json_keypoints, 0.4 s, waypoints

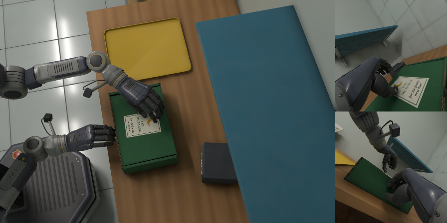R 437 -32 53, 79 -3 -61, 61 -3 79, 18, tips 15 30 125, 21 63 125, 4 64 125, -13 63 121, -27 65 109. L 580 -28 117, 34 -59 -73, -50 55 -67, 49, tips 13 -17 124, 21 -81 126, 4 -81 125, -13 -82 122, -27 -84 110. Base. Camera 543 -450 1258, 8 35 -93, 97 -25 -1
{"right": {"points": [342.5, -28.0, 126.2, 425.5, -31.1, 37.5, 448.9, -32.1, 67.6], "thumb": [15.3, 30.2, 124.8], "index": [20.5, 63.1, 125.5], "middle": [4.1, 63.6, 125.2], "ring": [-12.5, 63.4, 121.1], "little": [-27.2, 65.5, 109.4]}, "left": {"points": [538.5, 42.5, 205.4, 562.6, -8.8, 94.1, 597.0, -46.7, 140.4], "thumb": [13.2, -17.2, 124.1], "index": [21.1, -81.0, 125.6], "middle": [3.9, -81.3, 125.3], "ring": [-13.0, -81.9, 122.0], "little": [-27.4, -83.5, 109.5]}, "base": [0.0, 0.0, 0.000]}

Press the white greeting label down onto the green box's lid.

{"right": {"points": [342.6, -27.4, 127.0, 425.4, -30.5, 38.1, 449.0, -31.5, 68.4], "thumb": [15.2, 30.4, 124.8], "index": [20.5, 63.2, 125.5], "middle": [4.1, 63.2, 125.4], "ring": [-12.5, 63.2, 121.2], "little": [-27.2, 65.5, 109.3]}, "left": {"points": [490.1, 45.5, 202.4, 508.7, -0.8, 85.0, 551.9, -48.7, 142.7], "thumb": [14.9, 0.9, 124.1], "index": [21.1, -81.2, 125.6], "middle": [3.9, -81.4, 125.3], "ring": [-12.9, -81.5, 122.0], "little": [-27.3, -83.2, 109.5]}, "base": [0.0, -0.2, 0.000]}
